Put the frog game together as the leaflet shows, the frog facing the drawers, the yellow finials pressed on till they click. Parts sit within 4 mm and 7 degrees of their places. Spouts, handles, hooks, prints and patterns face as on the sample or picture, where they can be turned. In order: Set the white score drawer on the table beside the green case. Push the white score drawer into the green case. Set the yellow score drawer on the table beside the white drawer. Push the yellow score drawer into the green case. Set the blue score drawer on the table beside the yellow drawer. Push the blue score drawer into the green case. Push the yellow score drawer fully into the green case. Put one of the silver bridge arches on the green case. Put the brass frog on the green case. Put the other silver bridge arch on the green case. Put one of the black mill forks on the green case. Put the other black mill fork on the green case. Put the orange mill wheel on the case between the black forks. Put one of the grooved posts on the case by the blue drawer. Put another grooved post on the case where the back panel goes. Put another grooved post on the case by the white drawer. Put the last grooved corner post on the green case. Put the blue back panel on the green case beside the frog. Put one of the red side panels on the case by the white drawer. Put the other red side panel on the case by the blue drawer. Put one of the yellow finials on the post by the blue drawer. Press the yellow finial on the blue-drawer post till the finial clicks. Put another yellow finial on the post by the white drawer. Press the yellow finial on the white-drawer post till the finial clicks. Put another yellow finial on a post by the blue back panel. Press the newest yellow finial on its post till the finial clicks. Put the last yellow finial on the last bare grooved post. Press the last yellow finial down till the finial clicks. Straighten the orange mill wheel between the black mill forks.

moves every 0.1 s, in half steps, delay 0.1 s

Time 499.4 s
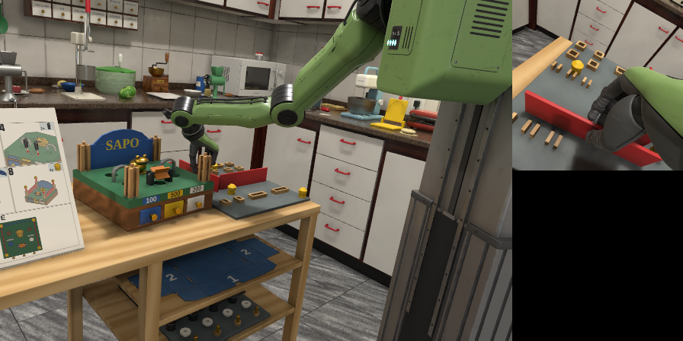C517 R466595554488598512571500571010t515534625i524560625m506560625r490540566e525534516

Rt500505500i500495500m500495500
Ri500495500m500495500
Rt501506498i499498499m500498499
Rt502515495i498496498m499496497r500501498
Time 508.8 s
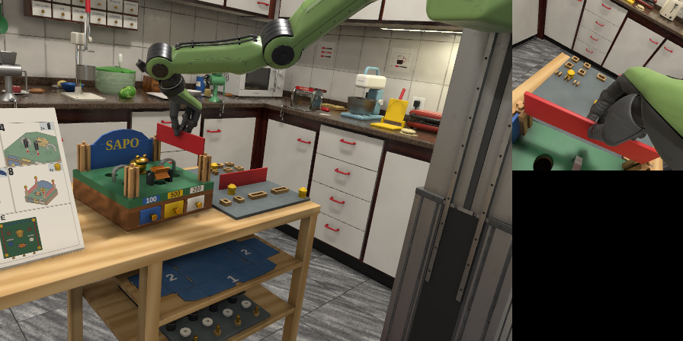C517 R454561525487598514568498574000t515540624i524555626m507556625r490536564e514497497

R500546500e500544500
R497552501e499542497
R498552499e499544497
R500544500e500544500
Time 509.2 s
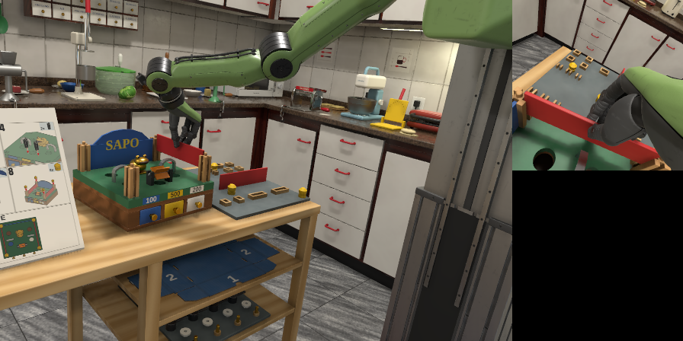C517 R454571525487598514568499573000t515540624i524555626m507556625r490536564e514505497

R500530500e502544504
R500514500e501526503
hold
hold
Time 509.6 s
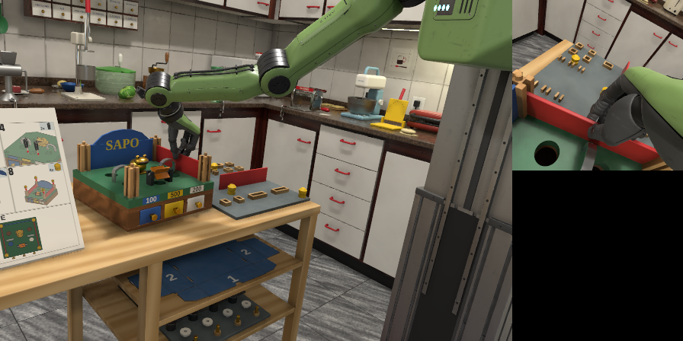C517 R454578525487598514568498573000t515540624i524555626m507556625r490536564e514513498

hold
hold
R501500498t502517494i498492497m499492496r500499501
Rt501506498i499497499m500497499
R500500500t500499500i500501500m500501500r500501500
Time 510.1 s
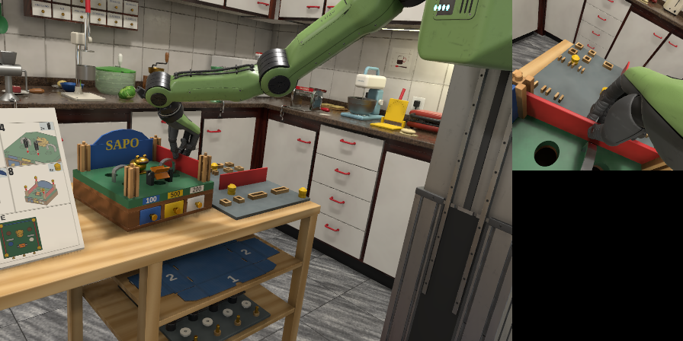C517 R454578525487598514568498573000t515540625i524555626m507556625r490535564e514513498

Rt500498500i500502500m500502500r500501499
Rt500497500i500503500m500503500
Rt500497500i500504500m500504500
Rt500493500i500505500m500505500r500502501
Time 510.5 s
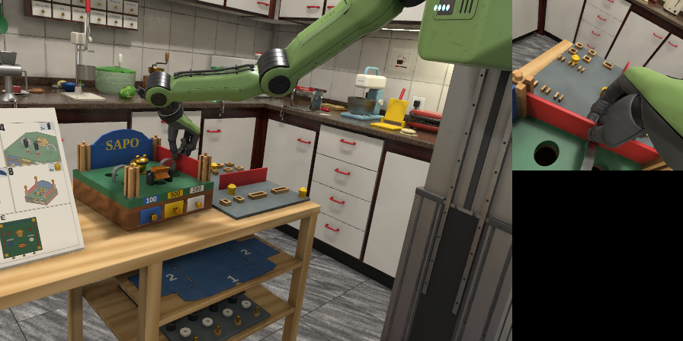C517 R454578525487598514568498574005t515537625i523558626m507558625r490536564e514513498

Rt500495500m499503500r500503502
Rr500503502
hold
Rr500501501
